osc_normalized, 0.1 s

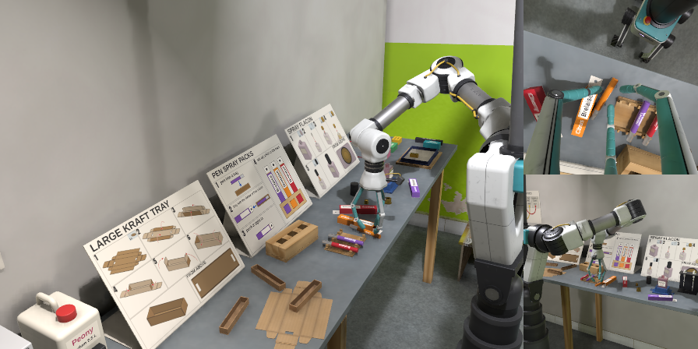R 431 -120 838, 0 0 -100, 7 100 0, 40, tips 0 -26 199, 23 13 199, -23 13 200. Base. Camera -229 1129 1621, 62 -68 -39, -75 -66 -5

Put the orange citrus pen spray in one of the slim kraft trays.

[0.001, 0.001, -0.039, 0.000, 0.000, 0.000, 0.55, 0.000, 0.000, 0.000, 0.000, 0.000, 0.000, 0.000, 0.000, 0.000, 0.000, 0.000, 0.000]
